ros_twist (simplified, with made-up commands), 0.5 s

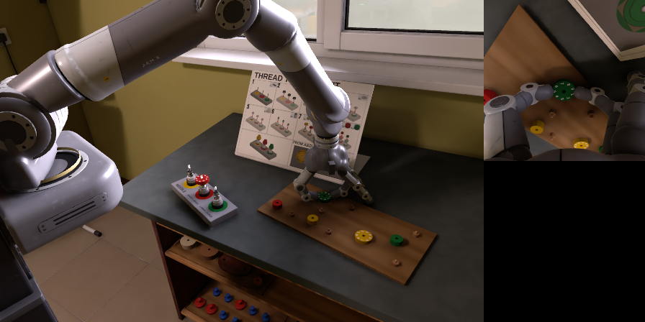R 654 -190 770, 0 0 -100, 77 -64 0, 34, tips 0 -30 157, 30 114 166, 0 27 159, -30 115 165. Camera -31 -678 1406, 54 66 -51, 74 -67 -9

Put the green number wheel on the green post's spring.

twist: {linear: {x: 0.000, y: 0.000, z: 0.039}, angular: {x: 0.00, y: 0.00, z: 0.02}}
gripper: {position: 0.030}
thumb: {thumb_x: 0.000, thumb_y: 0.000, thumb_z: 0.000}
index: {index_x: 0.000, index_y: -0.002, index_z: 0.002}
middle: {middle_x: 0.000, middle_y: 0.000, middle_z: 0.000}
ring: {ring_x: 0.000, ring_y: -0.004, ring_z: 0.001}
